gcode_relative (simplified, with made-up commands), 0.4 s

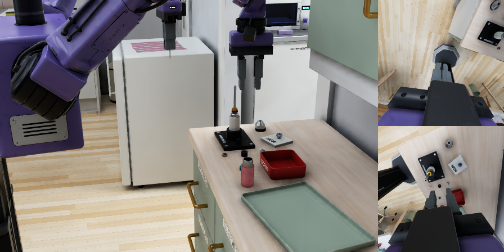R 525 -117 166, 0 0 -100, 96 -27 0, 26. L 403 157 217, 0 0 -100, 0 -100 0, 5. Base. Camera 90 -1077 467, 26 89 -36, 96 -29 -2

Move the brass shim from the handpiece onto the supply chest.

T1 G91 G1 X-11.6 Y32.0 Z-5.5
T2 G91 G1 X0.0 Y0.0 Z0.0 A0.0 B0.0 C0.0 S0.0
